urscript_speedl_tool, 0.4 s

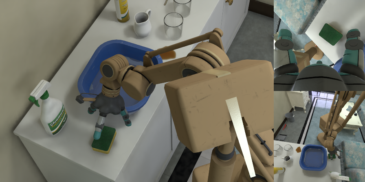R -210 1360 760, -23 88 -41, 26 47 85, 133, tips 0 -80 120, 70 40 120, -70 40 120. Camera 1509, -6 84 54, 100 8 0

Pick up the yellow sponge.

speedl(in_tool([0.048, 0.006, 0.050, -0.07, -0.19, 0.04]), a=5)
rq_move(0)
set_thumb([0.000, 0.000, 0.000])
set_index([0.000, 0.000, 0.000])
set_middle([0.000, 0.000, 0.000])
